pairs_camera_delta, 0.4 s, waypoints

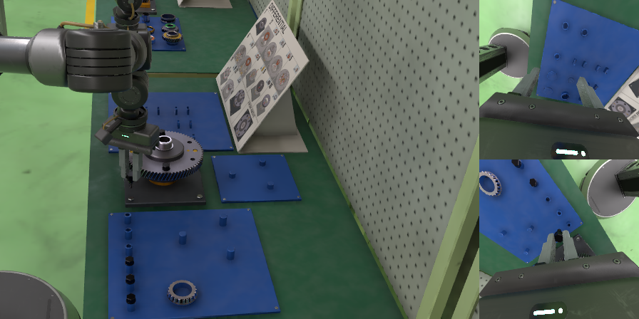R -234 29 1393, -9 83 54, -95 -23 21, 16. L -324 -271 1861, -9 83 55, 97 -4 22, 75. Base. Camera 987, 9 -83 -55

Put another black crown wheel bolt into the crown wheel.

R: position x=-4 y=-39 z=+59 rotation rx=+3.6 ry=-30.4 rz=-20.1 grip=-15 | L: position x=-1 y=+0 z=-1 rotation rx=-0.2 ry=+0.1 rz=-0.2 | base forward=+0 left=+0 turn_left=+0.0
